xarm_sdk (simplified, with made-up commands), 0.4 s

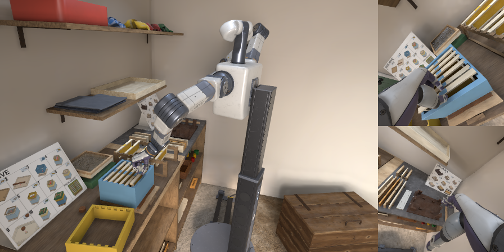R 412 -470 462, 0 0 -100, 100 0 0, 96, tips 15 -12 123, 21 106 124, 4 106 125, -13 107 122, -28 104 102. L 351 436 172, -1 10 -100, -96 -26 -1, 2, tips 16 -34 125, 16 -59 126, 7 -44 65, -10 -42 58, -22 -41 52. Base. Camera -354 1207 835, 46 -81 -36, -86 -51 5
right.set_servo_cartesian([411.6, -469.6, 462.1, 180.0, 0.0, 90.0])
right.set_gripper_position(850)
right.move_thumb(15.0, -12.0, 123.1)
right.move_index(21.1, 105.6, 124.2)
right.move_middle(4.0, 106.3, 125.3)
right.move_ring(-12.5, 106.7, 121.6)
right.move_little(-28.1, 104.4, 102.2)
left.set_servo_cartesian([350.5, 436.0, 172.1, -179.3, 5.6, -74.7])
left.set_gripper_position(20)
left.move_thumb(16.2, -34.2, 125.2)
left.move_index(16.0, -58.6, 126.0)
left.move_middle(6.5, -44.3, 64.8)
left.move_ring(-10.2, -42.3, 57.6)
left.move_little(-21.7, -41.2, 52.3)
base.move(0.0, 0.0, 0.0)

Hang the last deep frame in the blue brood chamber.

right.set_servo_cartesian([411.3, -469.5, 462.2, 180.0, 0.0, 90.0])
left.set_servo_cartesian([350.5, 436.4, 174.0, -179.2, 4.5, -74.7])
left.set_gripper_position(0)
left.move_thumb(17.4, -43.3, 122.9)
left.move_index(17.4, -49.0, 123.0)
left.move_middle(6.5, -44.2, 65.1)
left.move_ring(-10.5, -41.7, 57.5)
left.move_little(-21.3, -41.3, 52.3)
base.move(0.0, -0.1, 0.0)
